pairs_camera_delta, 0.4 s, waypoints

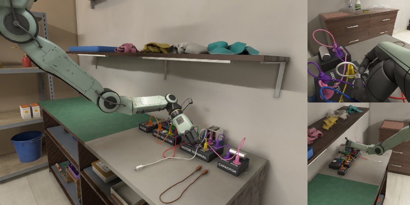R 222 198 915, 57 82 12, -8 20 -98, 0, tips 22 42 129, 26 68 131, 8 54 76, -14 52 67. Base. Camera 468, 3 -97 -25

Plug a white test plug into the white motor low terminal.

position x=+0 y=+11 z=+2 rotation rx=+0.3 ry=-0.2 rz=+0.7 grip=+1 thumb thumb_x=+5 thumb_y=+28 thumb_z=-17 index index_x=+5 index_y=-25 index_z=-18 middle middle_x=+0 middle_y=+0 middle_z=-1 ring ring_x=+0 ring_y=+0 ring_z=+0 | base forward=+0 left=+0 turn_left=+0.0
